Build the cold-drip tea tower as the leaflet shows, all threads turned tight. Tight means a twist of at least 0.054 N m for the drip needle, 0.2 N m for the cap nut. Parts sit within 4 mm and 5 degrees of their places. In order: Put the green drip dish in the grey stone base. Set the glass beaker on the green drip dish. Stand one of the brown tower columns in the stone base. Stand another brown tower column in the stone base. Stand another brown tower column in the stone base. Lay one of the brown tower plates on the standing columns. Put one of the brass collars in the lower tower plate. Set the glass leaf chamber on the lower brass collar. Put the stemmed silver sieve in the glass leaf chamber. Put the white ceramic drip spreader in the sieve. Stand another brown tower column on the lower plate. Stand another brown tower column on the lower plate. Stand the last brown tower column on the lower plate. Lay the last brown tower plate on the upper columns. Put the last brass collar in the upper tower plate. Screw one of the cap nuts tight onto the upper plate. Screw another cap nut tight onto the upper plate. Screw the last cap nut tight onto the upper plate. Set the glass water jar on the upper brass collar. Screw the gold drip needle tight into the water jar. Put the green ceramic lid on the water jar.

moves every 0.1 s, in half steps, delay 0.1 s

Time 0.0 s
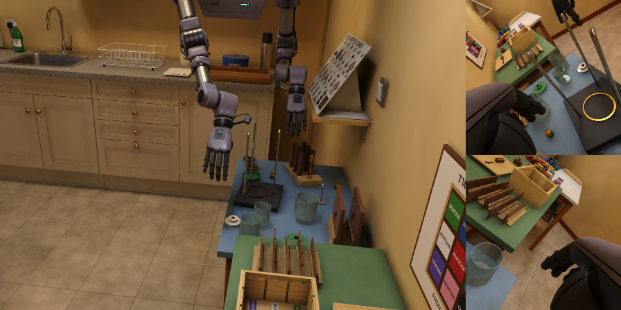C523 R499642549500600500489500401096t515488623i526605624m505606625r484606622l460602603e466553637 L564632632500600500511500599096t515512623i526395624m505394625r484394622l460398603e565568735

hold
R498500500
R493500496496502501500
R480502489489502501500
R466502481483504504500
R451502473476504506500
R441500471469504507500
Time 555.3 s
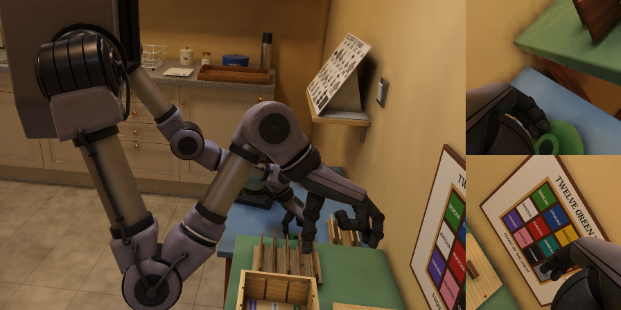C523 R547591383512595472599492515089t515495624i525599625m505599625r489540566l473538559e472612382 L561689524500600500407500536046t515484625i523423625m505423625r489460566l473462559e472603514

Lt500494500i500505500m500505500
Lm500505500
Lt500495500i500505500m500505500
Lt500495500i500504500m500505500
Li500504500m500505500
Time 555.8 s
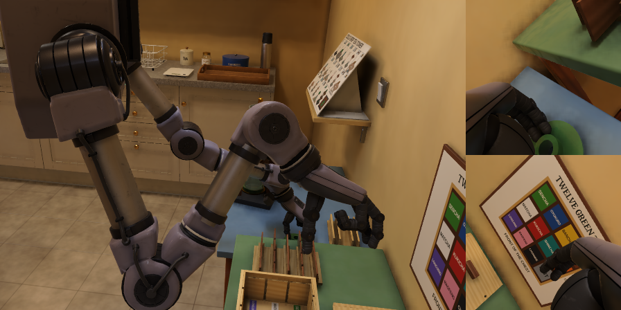C523 R547592383512595472599492515089t515495624i525599625m505599625r489540566l473538559e472612382 L561689524500600500407500536034t515478625i523428625m505429625r489460566l473462559e472603513

Lt500495500i500504500m500505500
Lt500499500i500504500m500502500
Li500505500m500500499
Lt500494499i500501500m500503499
Lt501487497i500503499m500505498r500500497l500500498
hold
L500498500t501488497i500505499m500506499r500500497l500500497
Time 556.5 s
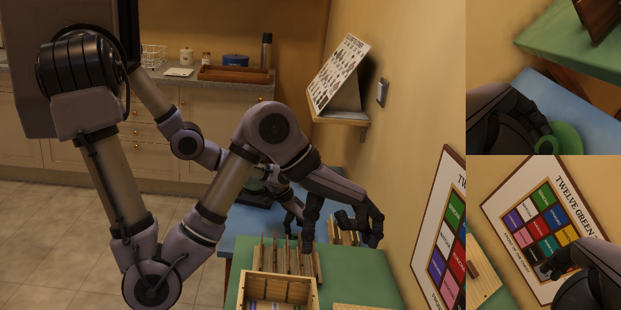C523 R547592383512595472599492515089t515495624i525599625m505599625r489540566l473538559e472612382 L561689524500600500407500536027t515474625i522432625m505432625r489460564l473462558e472603513

L500484500r500500497
L500470500l500500498
L500464500m500507498r500500497l500500498
L502468500
L502480500t501487497i500506498m500508497r500499497l500500498
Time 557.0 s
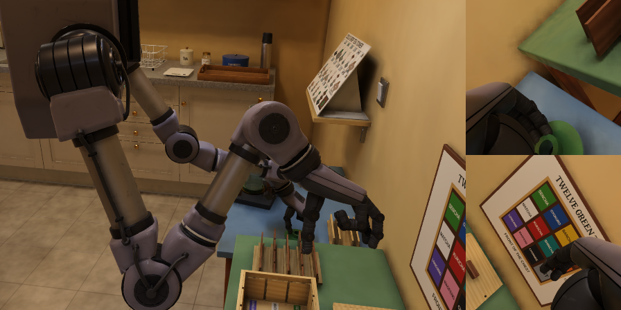C523 R547591383512595472599492515089t515495624i525599625m505599625r489540566l473538559e472612382 L561683524500600500407500536027t515474624i522432626m505432626r489460560l473462555e469605512

Lt501486497i499507498l500499498
Lt501485496m500508497r500499498l500499498
Lr500499498l500499498
L499496504
L497476514r500499499l500499499
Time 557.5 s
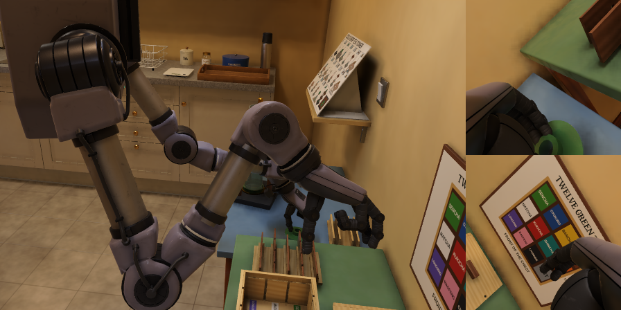C523 R547591383512595472599492515089t515495624i525599625m505599625r489540566l473538559e472612382 L561681524500600500407500536026t515474624i522432625m505433626r488458557l473461552e468606512

L494452525
L490430539500502500500
L484418546
L480408549500504500500
L476406546500504502500
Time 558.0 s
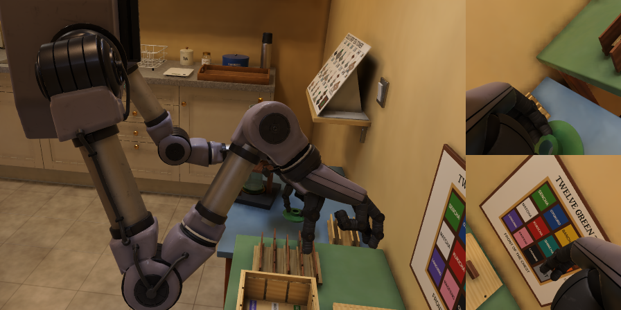C523 R547591383512595472599492515089t515495624i525599625m505599625r489540566l473538559e472612382 L559665533500600501407500537026t515474624i522432625m505433626r488458556l472460551e463609516

L477408544500504502500
L475410543500504502500
L474406545500506500500
L476408548500506502500
L479406550500506502500
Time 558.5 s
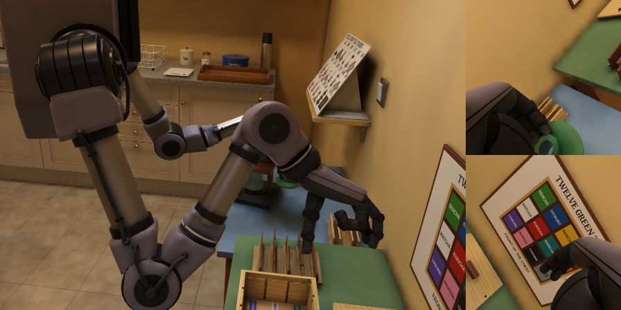C523 R546592383512595472599492515089t515495624i525599625m505599625r489540566l473538559e472612382 L552641544500600501409499541026t515474624i522432625m505433626r488458556l472460551e458609527

L483408553500506502500
L482410557500506500500
L483412560498506501500
L485416560498504501500
L486414565498504500500
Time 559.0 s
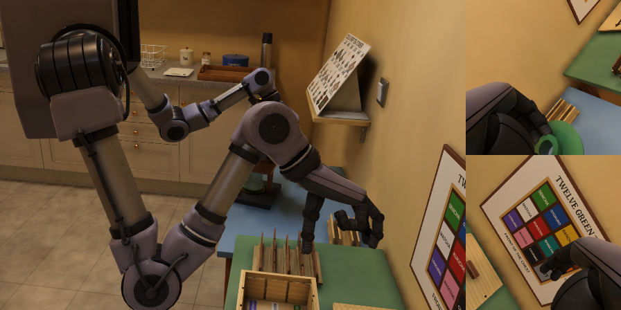C523 R546592383512595472599492515089t515495624i525599625m505599625r489540566l473538559e472612382 L547617559499600501411499546026t515474624i522432625m505433626r488458556l472460551e458603545

L484420566
L481420567
L477422568
L473424567498502500500
L468428568500502500500
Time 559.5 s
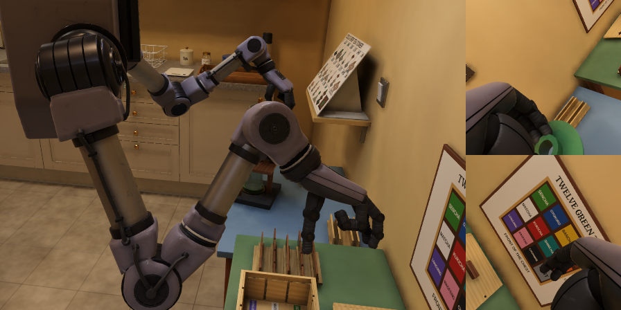C523 R547591383512595472599492515089t515495624i525599625m505599625r489540566l473538559e472612382 L541596577500600501412499547026t515474624i522432625m505433626r488458556l472460551e456589566

L464432571502502500500
L459442572502506500500
L456452576502510499500
L465478576502516499500
L475506566499518498500
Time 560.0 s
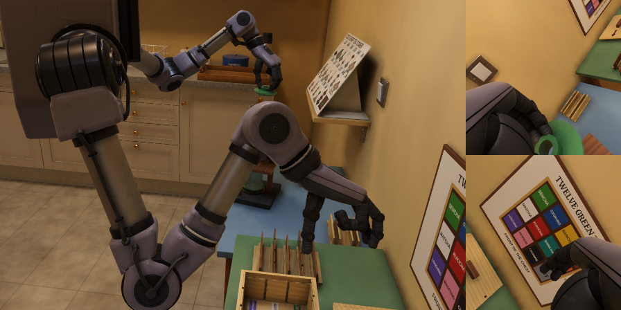C523 R547592383512595472599492515089t515495624i525599625m505599625r489540566l473538559e472612382 L531580596500600502415499553026t515474624i522432625m505433626r488458556l472460551e448572582

L488526540498512500500
L497532514500504500500
L500524500
hold
hold
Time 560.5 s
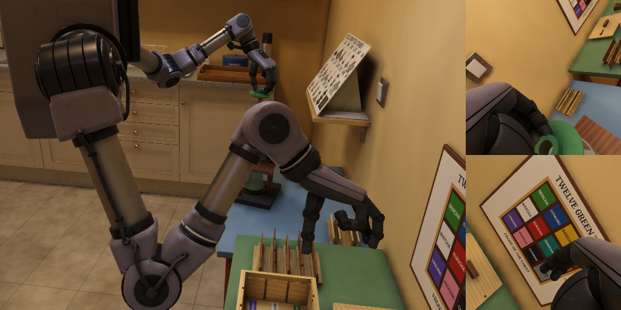C523 R546591383512595472599492515089t515495624i525599625m505599625r489540566l473538559e472612382 L529586603501600501419500559026t515474624i522432625m505433626r488458556l472460551e446570584

hold
L502508500
L503514503
L501518502
L500516500
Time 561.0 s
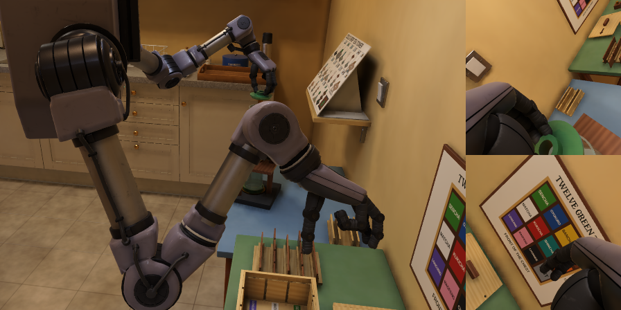C523 R547591383512595472599492515089t515495624i525599625m505599625r489540566l473538559e472612382 L529588604501600501419500559026t515474624i522432625m505433626r488458556l472460551e446571583

L500510500
hold
hold
Lt502485496r500499500l500499499
L500502500
L498514500500500498500
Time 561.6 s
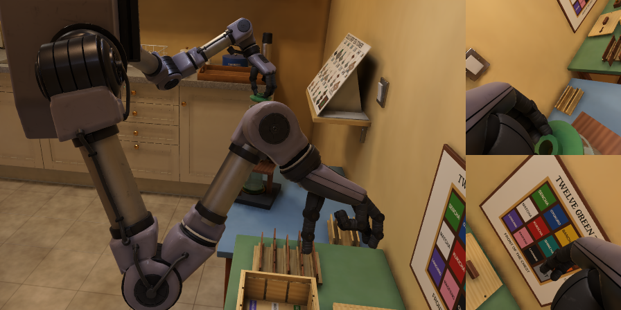C523 R547591383512595472599492515089t515495624i525599625m505599625r489540566l473538559e472612382 L529590604501600501419500559026t515474624i522432625m505433626r488458556l472460551e446571583

L498528501
L498532501
L500526500500500498500
L500522500
L500518500
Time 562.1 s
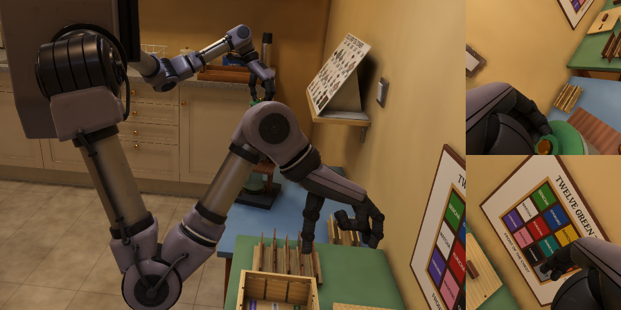C523 R547591383512595472599492515089t515495624i525599625m505599625r489540566l473538559e472612382 L529596604502600502419501559026t515474624i522432625m505433626r488457556l472460550e443573582

L500512500
hold
hold
L498500500
hold
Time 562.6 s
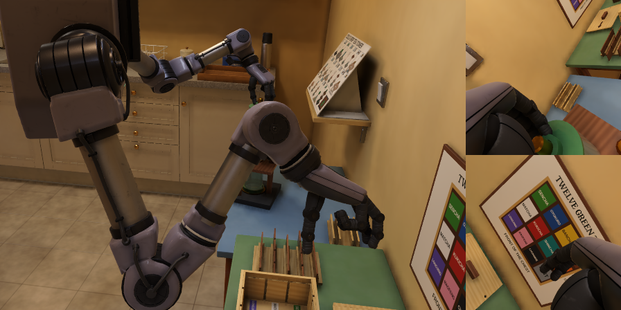C523 R547591383512595472599492515089t515495624i525599625m505599625r489540566l473538559e472612382 L529599604503600502419501559026t515474624i522432625m505433626r488457556l472460550e443574582

L498500500
L498502500t501489498i500505499m500507498
Lt500496499i500502499m500502499
Lt500501500i500499500m500499500
hold
Lt500501500i500499500m500499500
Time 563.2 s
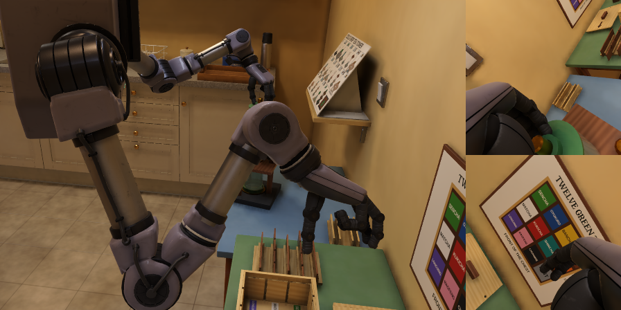C523 R547591383512595472599492515089t515495624i525599625m505599625r489540566l473538559e472612382 L529599604503600502419501559029t515475624i523430625m505431626r488457556l472460550e442574582

Lt500501500i500499500
Lt500504500i500497500m500497500
Lt500508500i501494500m500493500r500501503l500501502
Lt500509500r500501505l501502505
Lt500508500i500497500m500496499r500501505l501502506
Lt500506500m500500499r500501505l500502506
Lr500501504
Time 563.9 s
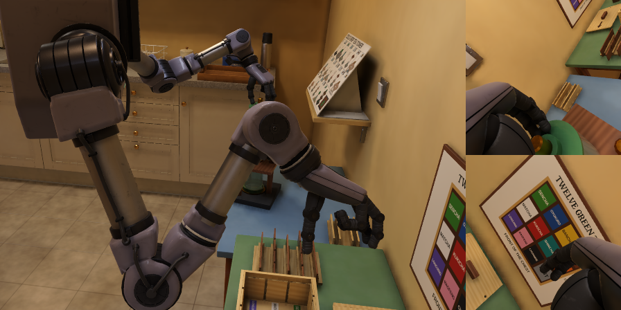C523 R547592383512595472599492515089t515495624i525599625m505599625r489540566l473538559e472612382 L529599604502600502419501559043t515482624i523424625m505424626r488458560l473462555e442574582

L500496500t500502500r500502504l500500503
L500476500t500499500
L500454500t500491500i500503500m500502500r500501500l500499500
L499440506498502500500t501486498i500506499m500505499r500500497l500500497
L494440515494504499500t500499500i500499500m500499500r500500501l500501500
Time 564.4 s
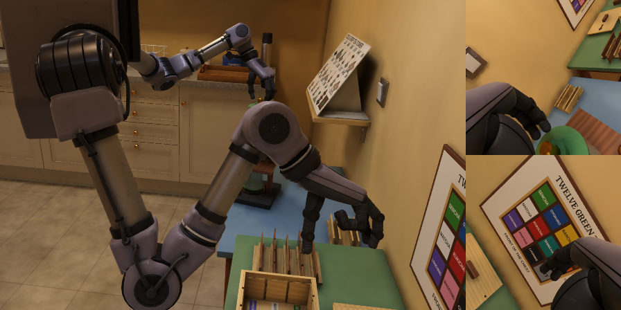C523 R547591383512595472599492515089t515495624i525599625m505599625r489540566l473538559e472612382 L529594604503600502419501559043t515483624i523425625m505425625r489460565l473462559e443572583

L483458545487502501500i500497500l500501501
L470484571481500501500m500497501l500500502
L459522574481498501500
L449550564484496498500
L442570551488494491500
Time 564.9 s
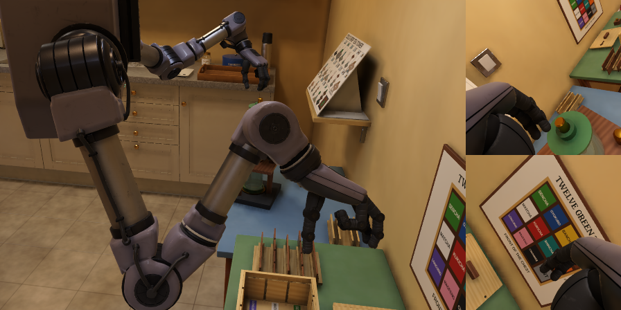C523 R547591383512595472599492515089t515495624i525599625m505599625r489540566l473538559e472612382 L522588617503599488420509559042t515482624i523424625m505425625r489460566l473462560e446564586

L443576539494496482500
L444582527500494477500
L451588517503492478500
L459592506504490484500
L467596502504488491500
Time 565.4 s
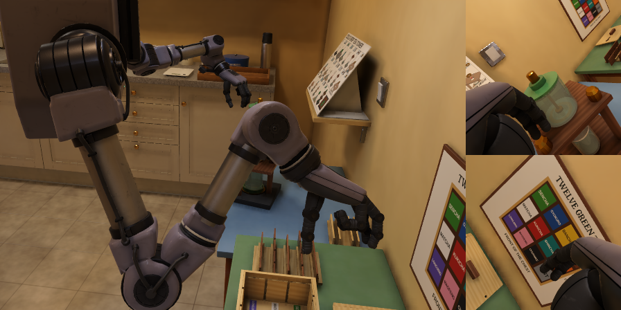C523 R546592383512595472599492515089t515495624i525599625m505599625r489540566l473538559e472612382 L508610625520597486419524554042t515482624i523424625m505425625r489460566l473462560e427563590

L469596500502488499500
L469594500501488502500
L467594500503488505500
L467586500504488507500
L471570499502490507500
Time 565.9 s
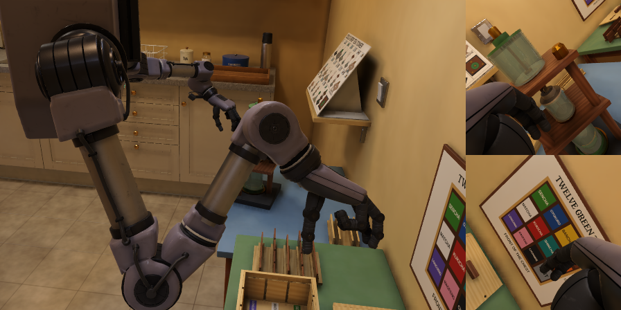C523 R547591383512595472599492515089t515495624i525599625m505599625r489540566l473538559e472612382 L499635626521597490414523545042t515482624i523424625m505425625r489460566l473462560e419568588

L480548497501494504500
L488526499
hold
hold
L502500500
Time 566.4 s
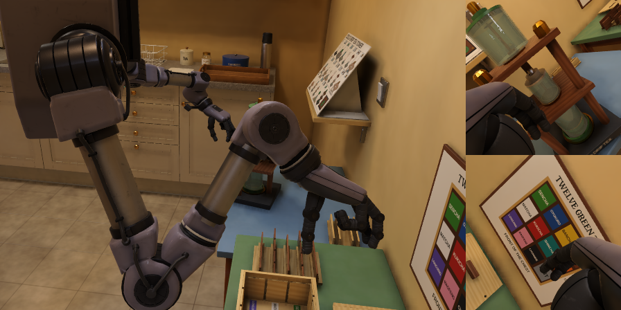C523 R547591383512595472599492515089t515495624i525599625m505599625r489540566l473538559e472612382 L496644626519598492411520542042t515482624i523424625m505425625r489460566l473462560e418572586

hold
hold
hold
hold
hold
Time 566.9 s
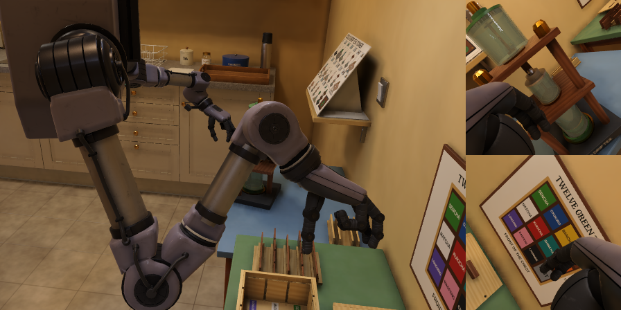C523 R547592383512595472599492515089t515495624i525599625m505599625r489540566l473538559e472612382 L496644626518598492411520542042t515482624i523424625m505425625r489460566l473462560e418572586

hold
hold
hold
hold
hold
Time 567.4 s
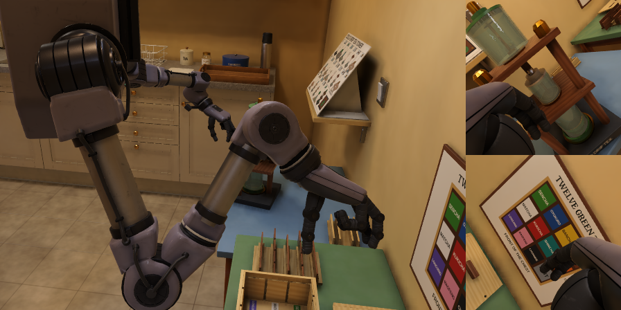C523 R547591383512595472599492515089t515495624i525599625m505599625r489540566l473538559e472612382 L496644626518598492411520542042t515482624i523424625m505425625r489460566l473462560e418572586

done
